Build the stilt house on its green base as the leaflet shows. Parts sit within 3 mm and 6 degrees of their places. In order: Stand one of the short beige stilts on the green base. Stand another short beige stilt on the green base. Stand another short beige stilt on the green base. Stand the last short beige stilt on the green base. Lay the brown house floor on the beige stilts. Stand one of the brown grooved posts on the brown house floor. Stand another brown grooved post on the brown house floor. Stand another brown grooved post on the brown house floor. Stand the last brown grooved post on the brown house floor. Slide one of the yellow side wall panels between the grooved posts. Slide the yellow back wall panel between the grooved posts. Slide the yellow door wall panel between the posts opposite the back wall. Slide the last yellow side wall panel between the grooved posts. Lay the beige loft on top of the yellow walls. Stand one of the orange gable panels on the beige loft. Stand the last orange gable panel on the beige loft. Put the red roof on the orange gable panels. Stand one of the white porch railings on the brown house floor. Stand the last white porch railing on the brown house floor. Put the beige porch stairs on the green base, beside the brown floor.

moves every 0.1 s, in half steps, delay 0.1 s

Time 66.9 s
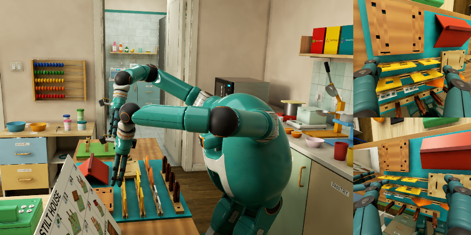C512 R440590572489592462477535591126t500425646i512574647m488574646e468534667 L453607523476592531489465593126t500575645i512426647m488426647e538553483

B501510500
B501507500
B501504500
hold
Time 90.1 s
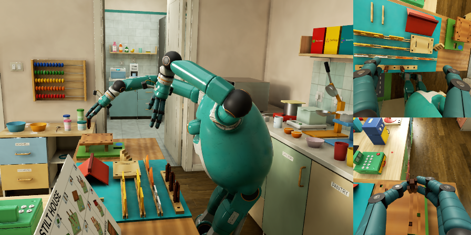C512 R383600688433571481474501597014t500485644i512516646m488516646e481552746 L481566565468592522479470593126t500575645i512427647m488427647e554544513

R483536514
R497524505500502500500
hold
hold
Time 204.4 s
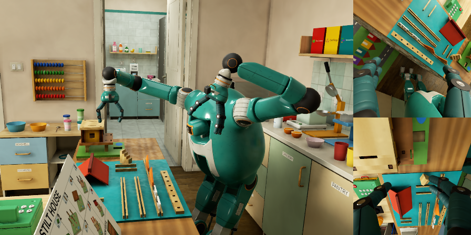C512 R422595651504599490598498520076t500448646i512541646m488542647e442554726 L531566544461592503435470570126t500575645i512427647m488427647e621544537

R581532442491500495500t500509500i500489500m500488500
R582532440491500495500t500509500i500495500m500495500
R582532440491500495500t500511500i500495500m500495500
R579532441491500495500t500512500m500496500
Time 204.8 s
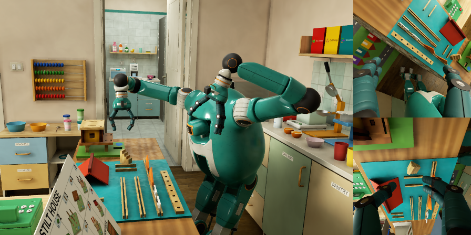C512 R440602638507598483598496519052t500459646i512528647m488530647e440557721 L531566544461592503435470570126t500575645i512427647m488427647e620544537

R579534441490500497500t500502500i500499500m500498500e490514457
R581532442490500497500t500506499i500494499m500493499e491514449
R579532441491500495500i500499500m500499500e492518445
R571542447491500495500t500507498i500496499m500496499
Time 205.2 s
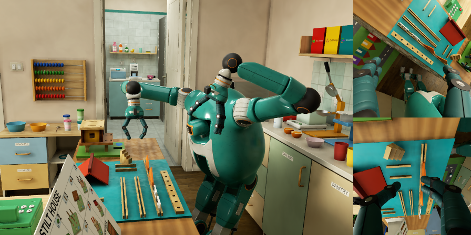C512 R458609625509597477598496520040t500468646i512525646m488526647e438560711 L531566545461592503435470570126t500575645i512427647m488427647e620544537

R560548456492500498500t500513497i500492498m500491498
R537550474494498498500t500501500i500502500m500501500
R514540490t500498502m500504501
R503524497t500495502
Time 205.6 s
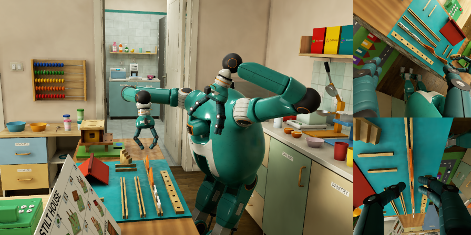C512 R471618615511595472598494520024t500478644i512520645m488520645e437566701 L531566544461592503434470569126t500575645i512427647m488427647e621544537

R500508500i500503501
hold
hold
hold
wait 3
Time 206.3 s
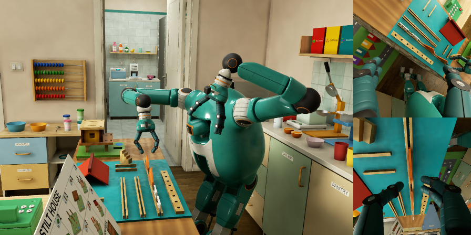C512 R471621615512595471598494521035t500474645i512526647m488525647e437568701 L531566544461592503435470570126t500575645i512427647m488427647e621544537

hold
R500512500t500505500i500495500m500495500
R498526499
R498538499501502498500t500505500i500495500m500495500
R500540500t500505500i500495500m500495500
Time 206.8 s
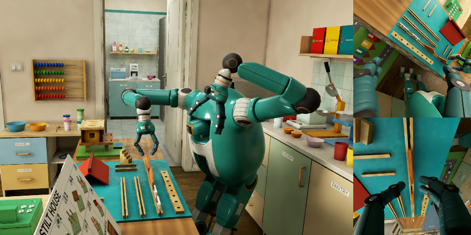C512 R471625615512595471598494520027t500478645i512522647m488521647e437570701 L531566544461592503435470570126t500575645i512427647m488427647e621544537

R500534500t500505500i500495500m500495500
R500524500t500505500i500495500m500495500
R500514500t500505500i500495500m500495500
Rt500505500i500495500m500495500
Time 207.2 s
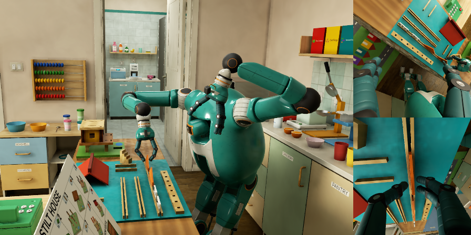C512 R471632615512595472598493520015t500484645i512516647m488516647e437574701 L531566544461592503435470570126t500575645i512427647m488427647e621544537

Rt500505500i500495500m500495500
Rt500505500i500495500m500495500
Rt500505500i500495500m500494500
Rt500505500i500495500m500494500
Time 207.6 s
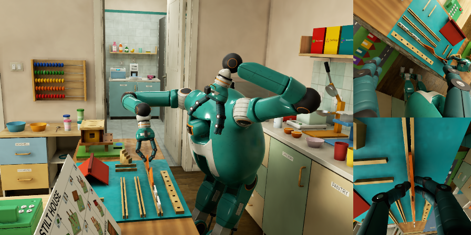C512 R471632615512595472598493520004t500489646i512511647m488510647e437575701 L531566544461592503435470570126t500575645i512427647m488427647e621544537

Rt500500499i500497500m500499500
Rt500509496i500493497m500493497
Rt500517491i500487494m500487493
Rt500524487i500483491m500482491
hold
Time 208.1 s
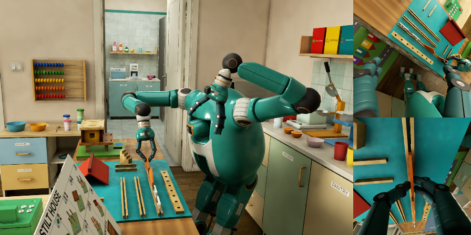C512 R471632615512595472598494520000t500491645i512508647m488508647e437575701 L531566544461592503435470570126t500575645i512427647m488427647e621544537

Ri500483491m500482491
R500498500
R500486500
R497468501
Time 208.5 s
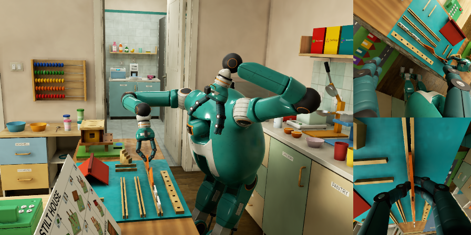C512 R471632615512595472598493520000t500492645i512508646m488508647e437575701 L531566544461592503435470570126t500575645i512427647m488427647e621544537

R494448505501502498500
R488436511501506498500
R467440532500518500500e501456542
R447450550500532500500
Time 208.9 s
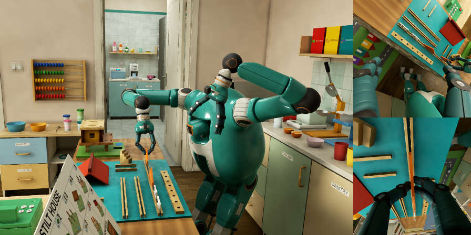C512 R469621616512595471598493518000t500492645i512508646m488508647e437569703 L531566544461592503435470570126t500575645i512427647m488427647e621544537

R433454559500538500500
R433458559500536500500
R433458559500536500500
R435458559500538500500
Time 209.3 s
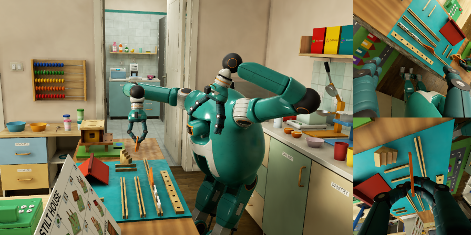C512 R456611628504595469599493492000t500492645i512508646m488508647e439561718 L531566545461592503435470570126t500575645i512427647m488427647e620544537

R435456559502538501500
R433458559502536501500
R434456557500536500500
R433456559500538500500
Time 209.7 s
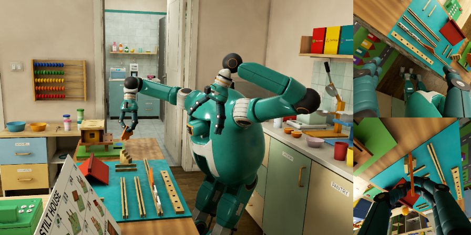C512 R442602641495595470594494465000t500492645i512508646m488508647e444556732 L531566545461592503435470570126t500575645i512427647m488427647e620544537

R433454559502538501500e524476539
R435454559502536501500e524476531
R436460558502536501500e523478528
R433468559502538501500e518486522
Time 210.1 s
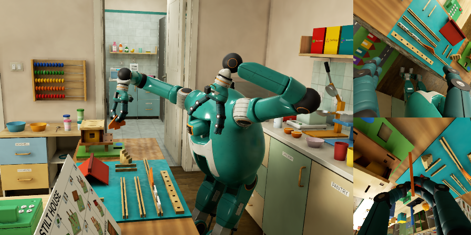C512 R427592654487595472580494440000t500492645i512508646m488508647e450551741 L531566544461592503435470570126t500575645i512427647m488427647e621544537

R432472558500538500500e515492519
R433478559499538502500
R434482557501536503500
R434484557502536501500
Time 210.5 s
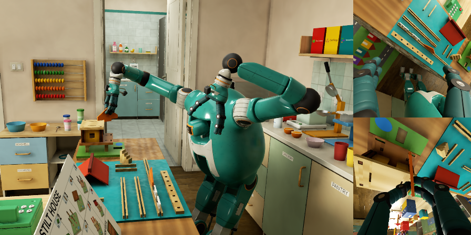C512 R413586667480595478560494420000t500492645i512508646m488508647e454548746 L531566544461592503435470570126t500575645i512427647m488427647e620544537

R433488559502538501500
R433492559502538501500
R437502556501536503500
R443516547499530502500
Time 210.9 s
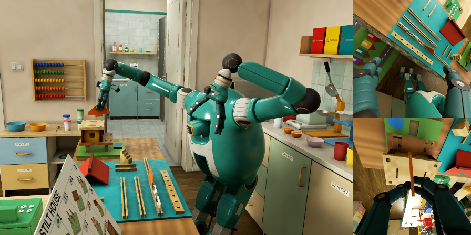C512 R398583680474595485536495407000t500492645i512508646m488508647e454548747 L531566544461592503435470570126t500575645i512427647m488427647e620544537

R464528529499520502500
R486534512
R497524503502502501500
hold
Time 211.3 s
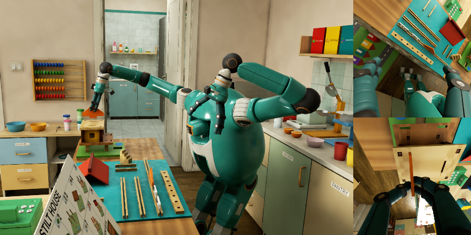C512 R390588687471595489521495402000t500492645i512508646m488508647e454550748 L530566544461592503435470570126t500575645i512427647m488427647e620544537

hold
hold
hold
R500502500494500500500
R499506502484500497500
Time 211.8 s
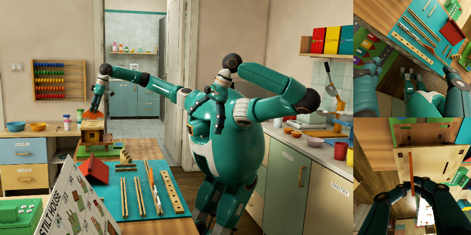C512 R390589687471595490521496402000t500492645i512508646m488508647e454550748 L531566544461592503435470570126t500575645i512427647m488427647e620544537

R500510506478502495500
R499508510476502495500
R499508510476500495500
R497508510478500495500
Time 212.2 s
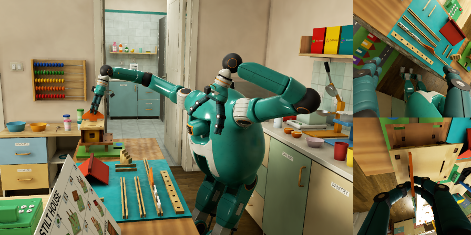C512 R390591688474593475520480404000t500492645i512508646m488508647e458550752 L531566545461592503435470570126t500575645i512427647m488427647e620544537

R498508508484500497500
R498504508492500500500
R498502508
R498502506
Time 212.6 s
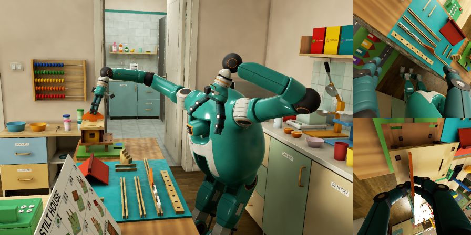C512 R389592690475591466519470406000t500492645i512508646m488508647e461549756 L531566544461592503435470570126t500575645i512427647m488427647e620544537

hold
R500504500504500501500
R501504496510500501500
R503504490516500503500
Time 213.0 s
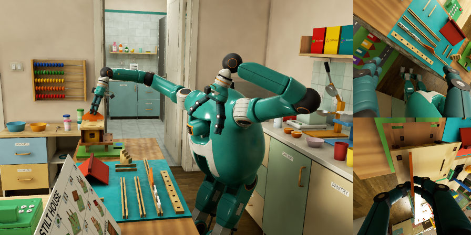C512 R389593690475591468519472406000t500492645i512508646m488508647e461549756 L531566544461592503435470570126t500575645i512427647m488427647e620544537

R502504488520500504500
R502504486520500504500
R502504486520500504500
R504502487520500504500
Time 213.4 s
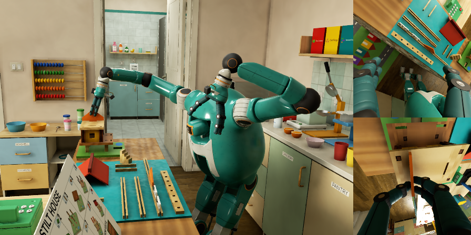C512 R390594688473594481520486403000t500492645i512508646m488508647e458551752 L531566544461592503435470570126t500575645i512427647m488427647e620544537

R503504490514500502500
R501506496
R500506500
hold
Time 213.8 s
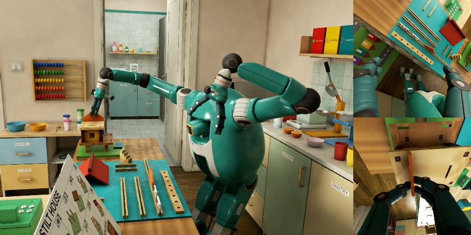C512 R390595687472595488520494402000t500492645i512508646m488508647e455551749 L531566544461592503435470570126t500575645i512427647m488427647e620544537

hold
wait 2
R500500500t500515493i500489495m500488494
R500498500t500504499i500497499m500497499
Rt500499500i500501500m500501500
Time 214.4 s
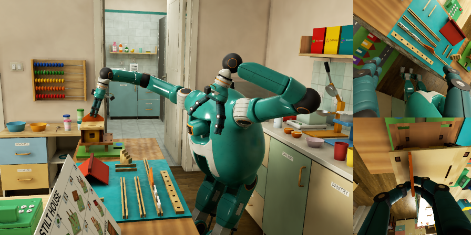C512 R390595687472595488520494402000t500492645i512508646m488508647e455551749 L531566545461592503435470570126t500575645i512427647m488427647e620544537

Rt500498500i500502500m500502500
R498498499t500497499i500503499m500503499
R498494499t500495499i500505499m500505499
R500480500t500486500i500513500m500513500
R502460501t500486500i500514500m500514500
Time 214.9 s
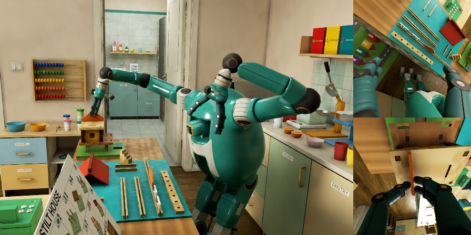C512 R390594687472595488520494402007t500488645i512512646m488512646e455551749 L531566544461592503435470570126t500575645i512427647m488427647e620544537

R502430501
R504412495502498501500i500505500m500505500
R520420475503488499500e488478471
R540446452505480497500
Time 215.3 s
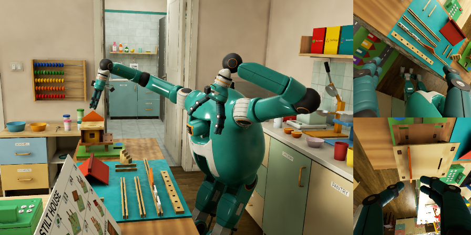C512 R390580686471595488521494402033t500474645i512525646m488525646e453549746 L531566545461592503435470570126t500575645i512427647m488427647e620544537

R554484433505474497500
R560518422506470495500
R563534419508468496500
R562534421508468496500
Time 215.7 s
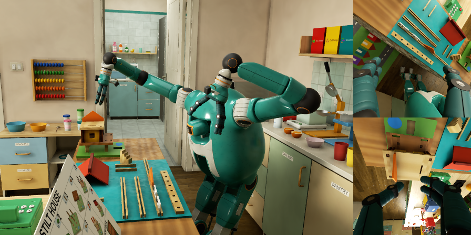C512 R401576673476596487538497408034t500474645i512525646m488525646e450547740 L531566544461592503435470570126t500575645i512427647m488427647e620544537

R562534421506468495500
R562534421506468495500
R565534420506468495500
R565532420506468495500e479506441
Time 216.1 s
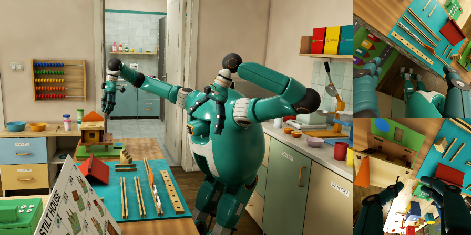C512 R415583655482597487559500420034t500474645i512525646m488525646e445550731 L531566544461592503434470570126t500575645i512427647m488427647e620544537

R562532421506468495500e481506440
R562534421506466495500
R562536421506468495500
R563534419506468495500
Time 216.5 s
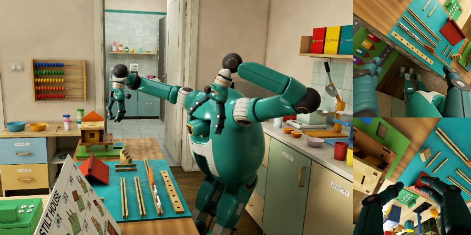C512 R429590638489599488577501437034t500474645i512525646m488525646e441552717 L531566544461592503434470570126t500575645i512427647m488427647e620544537

R563532419506468495500
R563532419506468495500
R562532421506468495500
R562534421505468497500
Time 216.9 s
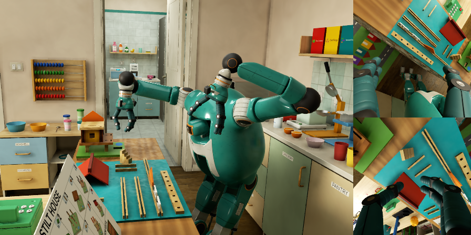C512 R443598620495599490590501457034t500474645i512525646m488525646e439555698 L531566544461592503434470570126t500575645i512427647m488427647e620544537

R563534419505468497500
R563534419506468495500
R563532419506468495500
R563532419505468497500
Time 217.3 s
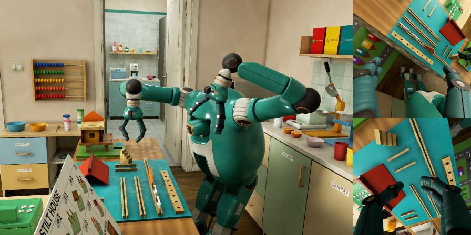C512 R456605603500600494598499480034t500474645i512525646m488525646e442559678 L531566544461592503434470570126t500575645i512427647m488427647e620544537

R562534421503468497500
R565534420504468495500
R559534424506470495500
R552536433505474497500
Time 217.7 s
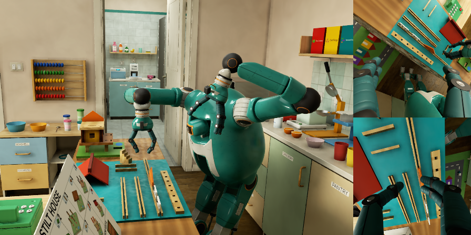C512 R470613585504600499600496505034t500474645i512525646m488525646e451563657 L531566545461592503434470570126t500575645i512427647m488427647e620544537

R535540456503482499500
R514538481
R504524495
hold
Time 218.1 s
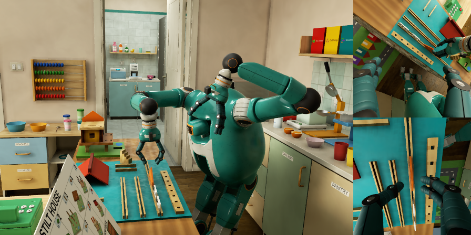C512 R478621575506600503598494518034t500474645i512525646m488525646e459566646 L531566544461592503435470570126t500575645i512427647m488427647e621544537

hold
hold
hold
hold
R500520500t500504500i500496500m500495500
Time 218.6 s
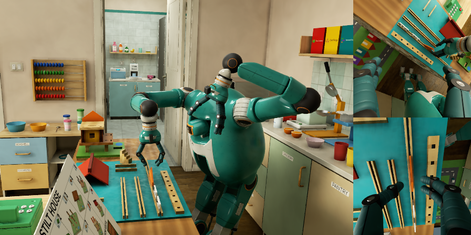C512 R478622575506600502598494518034t500474645i512525646m488525646e459567646 L531566544461592503435470570126t500575645i512427647m488427647e621544537

R501538498
R501544496498498499500i500496500m500495500
R501538496t500504500i500496500m500495500
R500524500i500496500m500495500
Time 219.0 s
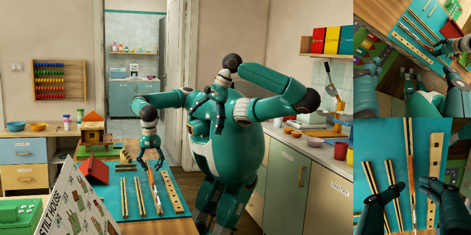C512 R479628575506600502598494518027t500477645i512521646m488521646e459570646 L531566544461592503434470569126t500575645i512427647m488427647e621544537

R500508500t500504500i500496500m500495500
Rt500504500i500496500m500495500
Ri500496500m500495500
Rt500504500i500496500m500495500
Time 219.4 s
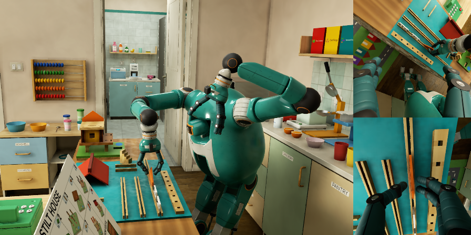C512 R479631574506600501598494519017t500482645i512517646m488515647e459572646 L531566544461592503435470570126t500575645i512427647m488427647e621544537

Ri500496500m500495500
Rt500504500i500496500m500495500
Rt500504501i500496501m500495500
Ri500496501m500495500
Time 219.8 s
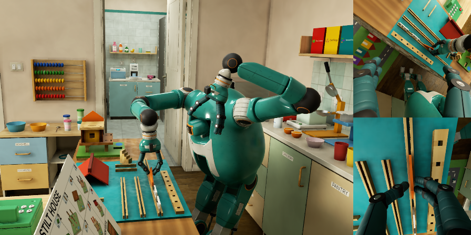C512 R479631575506600501598494519008t500486645i512512646m488509647e459572646 L531566544461592503435470570126t500575645i512427647m488427647e621544537

Rt500504500i500495500
Rt500499500i500494500m500500499
Rt500509496i500494497m500493496
Rt500517491i500489494m500486493
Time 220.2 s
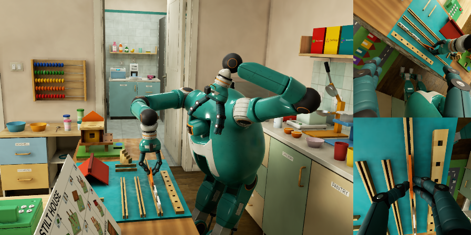C512 R479631575506600501598494519003t500488646i512508647m488507647e459572646 L531566544461592503435470570126t500575645i512427647m488427647e621544537

Rt500524487i500485491m500482491
R500498500m500482491
R500484500
R500466500
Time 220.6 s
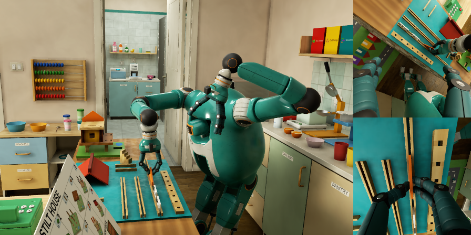C512 R479631575506600501598494519000t500490645i512506646m488506646e459572646 L531566544461592503435470570126t500575645i512427647m488427647e621544537

R494448505500498500500
R487438515500494500500
R463444537500480500500
R442458559502468501500
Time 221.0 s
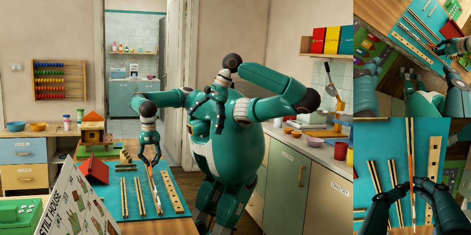C512 R477621576506600501598494521000t500490645i512507646m488506646e458567648 L531566544461592503435470570126t500575645i512427647m488427647e621544537

R430466570502464501500
R429466572500464500500
R431466573500462500500
R431466573502462501500
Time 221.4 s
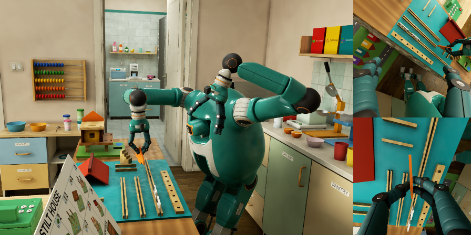C512 R463613590505600502589495544000t500490645i512507646m488506646e448563661 L530566544461592503435470570126t500575645i512427647m488427647e621544537

R432468571503462499500
R430466570503462499500e477472568
R429466572502462501500e483462568
R432466571502462501500e487470567
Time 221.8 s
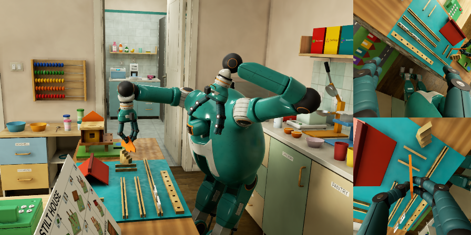C512 R448605606504600504573494568000t500490645i512507646m488506646e442558677 L531566544461592503435470570126t500575645i512427647m488427647e620544537

R432464571502464501500e492470565
R431468573503464499500e495470563
R430466570500462500500e498474560
R432466571500462500500e498482552
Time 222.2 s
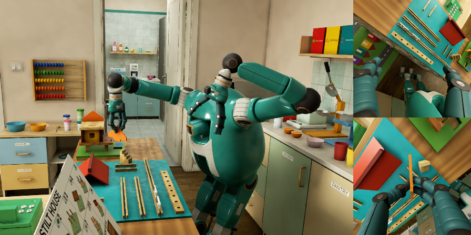C512 R433598622503600506551493585000t500490645i512507646m488506646e440551691 L531566544461592503435470570126t500575645i512427647m488427647e620544537

R429466572502462501500e504476554
R429468572502462501500e506476548
R432466571500462500500
R432470571500462500500e505486537
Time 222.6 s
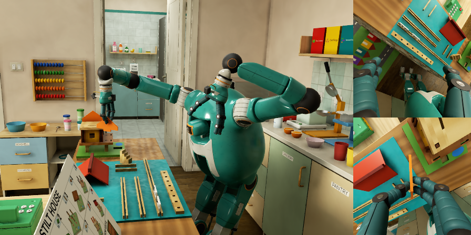C512 R418590638502600507525493597000t500490645i512507646m488506646e440547703 L531566544461592503435470570126t500575645i512427647m488427647e621544537

R430474570502462501500e509480532
R432474571502462501500e508484528
R435484568500464500500
R442502559500468500500
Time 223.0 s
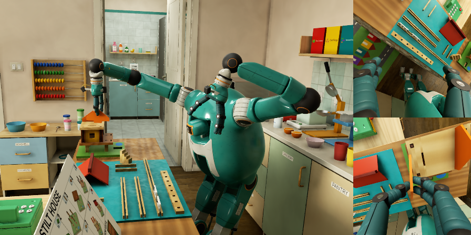C512 R403584653500600507497493600000t500490645i512507646m488506646e442543710 L531566544461592503435470570126t500575645i512427647m488427647e621544537

R461518536501480503500
R483532516501490503500
R497524503
R500508500
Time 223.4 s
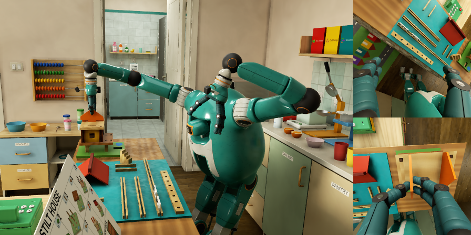C512 R394588662499600507481493598000t500490645i512507646m488506646e442546713 L530566545461592503435470570126t500575645i512427647m488427647e620544537

hold
R500500500
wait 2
R499502502496500499500
R499506504489498495500
